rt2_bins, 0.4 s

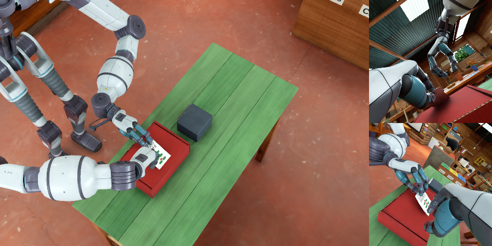R 777 -99 174, 0 3 -100, -7 100 3, 25, tips 21 35 154, 29 81 155, 6 81 155. L 701 -7 140, 84 -1 -55, -55 2 -84, 0, tips 22 -50 152, 30 -66 154, 6 -66 153. Base. Camera 1234 -491 1565, -28 40 -87, 81 58 0

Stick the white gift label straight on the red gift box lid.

0 128 128 128 128 128 128 201 128 128 128 128 128 128 128 128 128 118 128 110 128 126 128 255 127 128 128 128 128 128 128 128 128 128 128 128
